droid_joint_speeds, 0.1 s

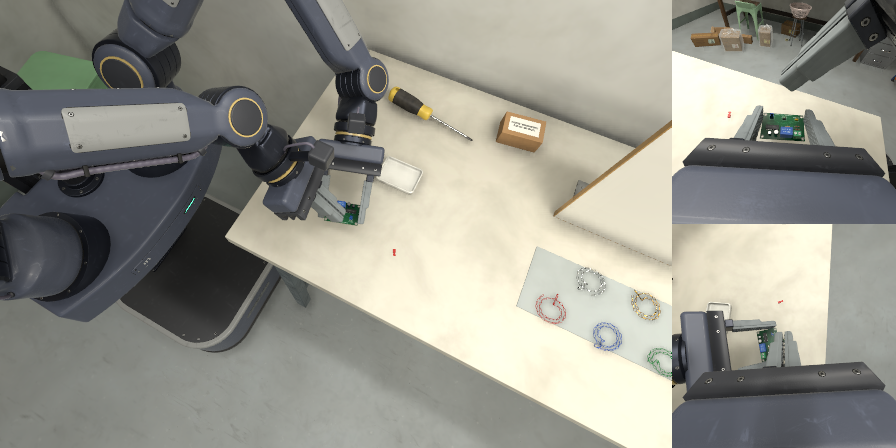R joints -44 44 6 93 120 -45 76, 490 125 116, 56 9 -82, 17 -99 1, 2. L joints 18 33 0 106 55 53 47, 489 149 64, 26 -83 -50, -95 -30 0, 59. Torso joints 419. Camera 612 -83 649, -19 33 -92, 88 47 -2

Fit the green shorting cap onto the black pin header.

[-0.01, -0.09, 0.10, 0.19, -0.06, 0.14, -0.14, 1.00, -0.02, -0.06, -0.01, -0.01, -0.03, 0.04, 0.07, 0.56, 0.000]
